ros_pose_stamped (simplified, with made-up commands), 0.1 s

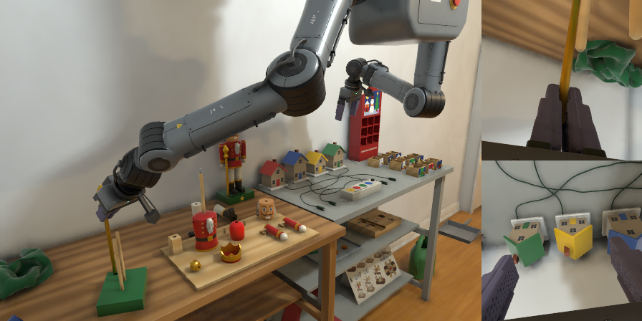R 398 -299 311, 27 -8 -96, -4 99 -9, 94. L 297 761 200, 72 26 -65, -35 94 0, 9. Base. Camera -495 908 520, 79 -56 -27, -59 -81 -5
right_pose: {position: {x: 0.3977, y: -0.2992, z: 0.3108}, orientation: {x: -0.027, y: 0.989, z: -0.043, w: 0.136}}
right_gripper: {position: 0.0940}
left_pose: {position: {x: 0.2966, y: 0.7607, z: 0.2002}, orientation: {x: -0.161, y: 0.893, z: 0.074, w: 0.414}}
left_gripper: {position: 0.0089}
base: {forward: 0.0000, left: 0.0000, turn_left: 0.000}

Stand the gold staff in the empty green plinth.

right_pose: {position: {x: 0.3978, y: -0.2992, z: 0.3109}, orientation: {x: -0.027, y: 0.989, z: -0.043, w: 0.136}}
left_pose: {position: {x: 0.2966, y: 0.7608, z: 0.1912}, orientation: {x: -0.161, y: 0.893, z: 0.074, w: 0.414}}
left_gripper: {position: 0.0001}
